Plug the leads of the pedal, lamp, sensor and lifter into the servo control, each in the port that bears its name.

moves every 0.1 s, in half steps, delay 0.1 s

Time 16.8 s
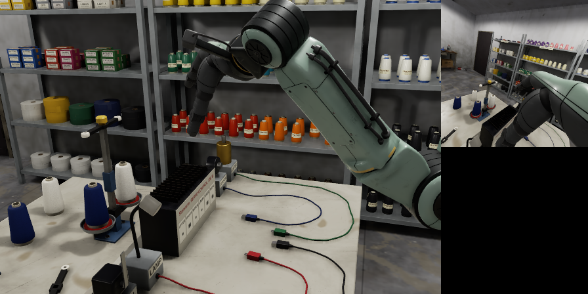C520 R486549438456583534497461592115t519487648i527625649m505626650r484626645e578574394

hold
Rm500498500
Ri497500500m500477498r500488501
Ri495500500m501448482r500451492
Ri493500499m502435455r502430465
Rm502452449r503439437
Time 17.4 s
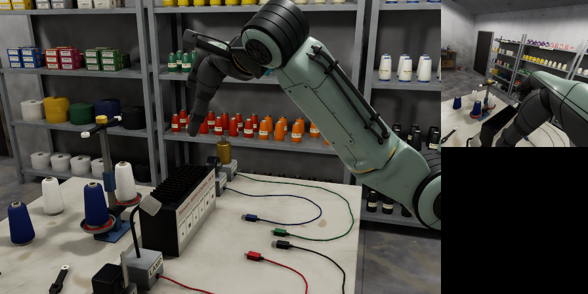C520 R486549438456583533497461592093t519487648i522624649m506574631r483578637e578574394

Rm502479463r504471444
Rm501495485
Rm501498492r500500491
Ri499500500m500500494
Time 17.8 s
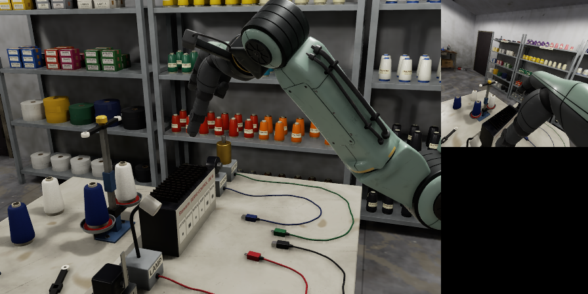C520 R486549438456583534497461592081t520487647i520621650m508553594r487549581e578574394

R507506504499502501500t500503501i500497500
R520518511497502503500t500507501i500494500
R534532520494504503500t500510501i500491500
R547544529492508506500t500511501i500491500
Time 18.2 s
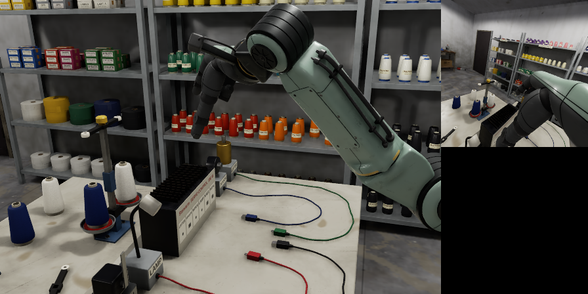C520 R490553440455583532499463593070t520494649i520614650m508553589r487548580e583576395

R555552535490510507500t500510500i500490500
R561558538490510507500t500511500i500489500
R564560538490510507500t500510500i500489500
R564560538490510507500t500510500i500489500
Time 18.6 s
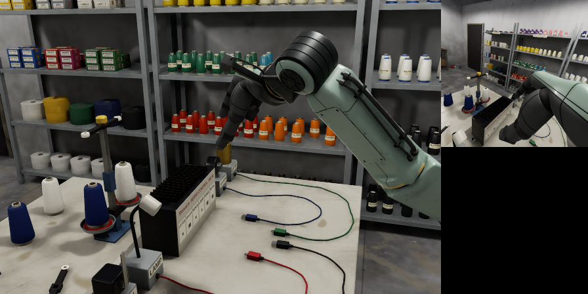C520 R503565448452583529508471595051t520507649i520601650m508553589r487548580e598584399

R564560538490510507500t500510500i500489500
R564560538489510506500t500509500i500490500
R564562538489510506500t500509500i500495500
R563564536490512507500t500509500i500496500
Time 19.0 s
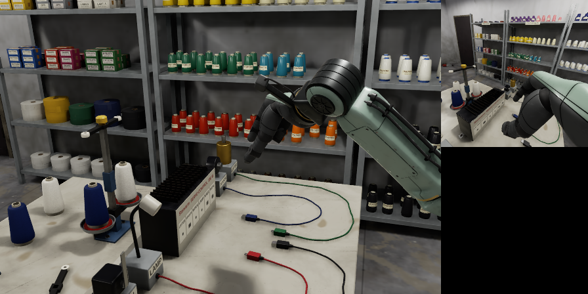C520 R517579457450583526516480597034t520518649i520589650m508553589r487548580e614588400

R561566535490512507500t500503499i500494499r500500499
R557568533490510507500t500499500i500498500
R554570534490510507500t500501500
R553572532490510507500t500502500i500499500
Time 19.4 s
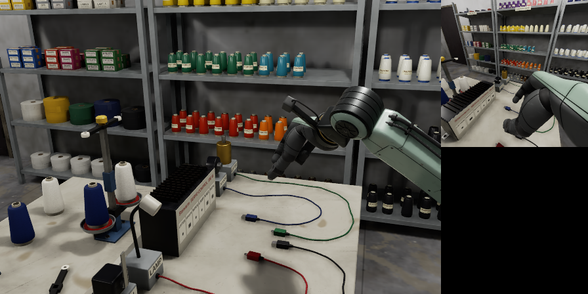C520 R530594464447581523525489596030t520521649i520586650m508553589r487548579e630591398

R550574529492508506500t500510499i500492499m500500498r500500498
R547578526493506504500t500503500i500501500m500500501r500500501
R544578524494506503500i499503500m500500501r500500501
R540578522496506504500
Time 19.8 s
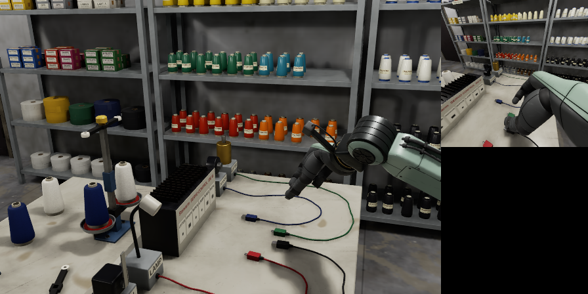C520 R540611470445581521530496595023t520527649i520585650m508553589r487548580e642590393

R534570520497506503500
R527560515497504503500t500499500
R520544511497504503500
R516532507
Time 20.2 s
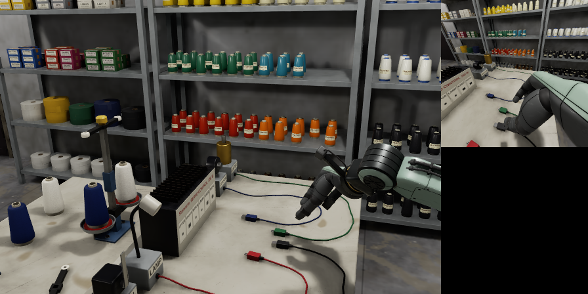C520 R546624474443580520533500594026t520525649i519587650m508553590r487548580e647590390

R509518503
R501508501
hold
hold
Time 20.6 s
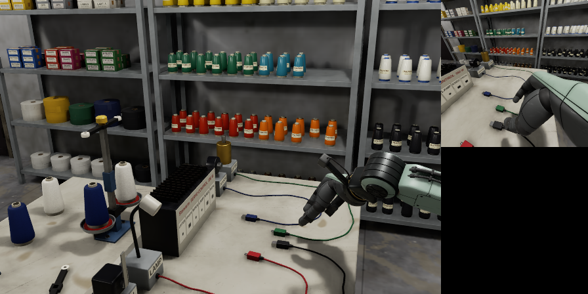C520 R547627474443580521534500594026t520525649i519587650m508553590r487548580e647590389

Rt500501500
R490508499t500504500i500496500
R479518499t500505500
R469530497499498499500t500505500i501495500
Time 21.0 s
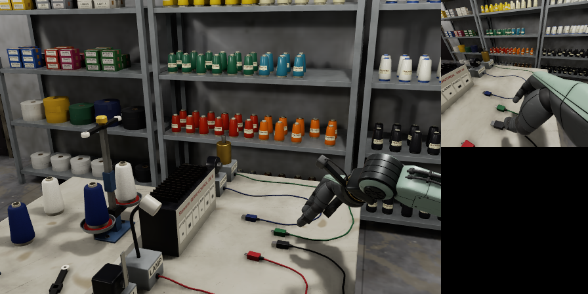C520 R545629474443580521534500594022t520528649i520585650m508553590r487548580e646590391

R463538495499496499500t500504500i501495500
R463542497t500504500i501495500
R469544497500498500500t500504499i500496499m500500499r500500499
R480542497t500501500i500499500m500499500r499500500
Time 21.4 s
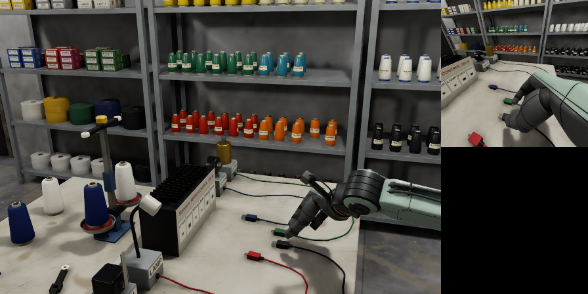C520 R537638473443580519532500595014t520533649i521579650m508553590r487548580e640590394

R492540500t500503499i500497499m500500499r500500499
R496530501t500508498i501492498m500500497r500500497
R497520500t499499500i499501500m500500501r501500500
R500510500t500503500i500497500m500500499r500500499
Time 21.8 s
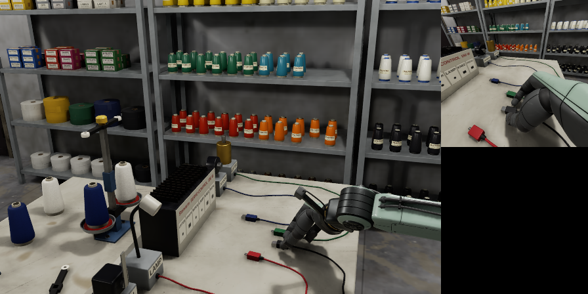C520 R536645473443580519532500595006t520538647i521574648m508552587r487549578e638591395

Rt500503500i500498500m500500497r500501498
Rt501506499i501495499m500500496r500500496
Rt500495501i500504501m500500502r500500502
Ri499506501m500500503
